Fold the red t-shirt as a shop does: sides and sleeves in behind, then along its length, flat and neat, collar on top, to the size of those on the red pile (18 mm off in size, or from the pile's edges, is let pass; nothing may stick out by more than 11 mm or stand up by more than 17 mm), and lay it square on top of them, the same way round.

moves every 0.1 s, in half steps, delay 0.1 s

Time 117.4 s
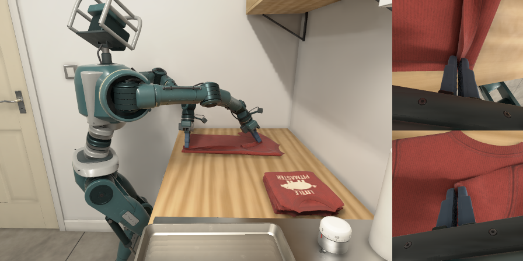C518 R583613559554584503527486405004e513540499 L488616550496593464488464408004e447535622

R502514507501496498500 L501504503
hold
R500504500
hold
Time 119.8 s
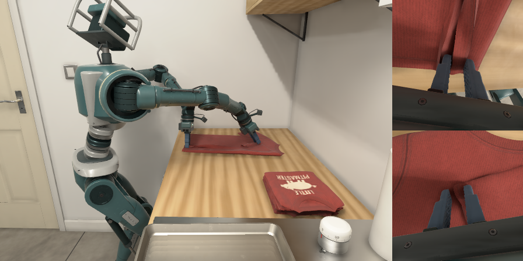C518 R582616564552585509530492405020e512543501 L489616554497598479487478403020e449530618

hold
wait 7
R500492500 L500494500
R500486500 L500490500
R500480500 L500484500
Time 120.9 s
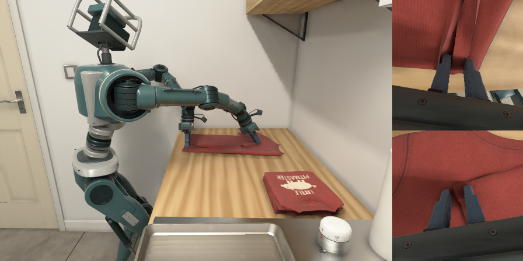C518 R582615564552585510530493405020e512543501 L489616554497598479487479403020e449530618

R498480499 L500484500
R498476499 L500480500
R498474499499502504511 L501478498500502500507e498482499
R496470499500504511500 L500476500503502499500
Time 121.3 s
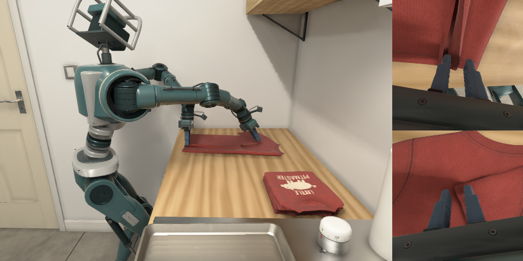C518 R582611564552585510530493405020e513540499 L489613554497598479487479403020e449528619

R493470495498506516518 L500476500505504498513
R488468491497508518500 L502474501507504498500
R483466489499508519511 L503474499507506498512
R478464485499508521500 L503472499508506497500
